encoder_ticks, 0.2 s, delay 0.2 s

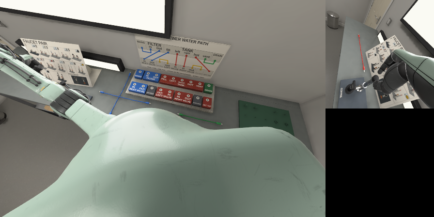R joints -40 65 48 -13 -77 20, 741 517 1127, 1 1 -100, 95 32 1, 14, tips 20 32 148, 20 79 150, 8 52 89, -13 48 80. Torso joints 682. Base. Camera 86 -20 1639, 38 -14 -91, -34 -94 0
1594,2786,2589,1899,1174,2277,14,20,32,148,20,79,150,8,52,89,-13,48,80,682,0,0,2048

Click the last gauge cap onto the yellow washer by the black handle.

1595,2798,2571,1902,1169,2276,4,19,39,148,22,71,150,8,52,90,-13,48,80,682,0,0,2048
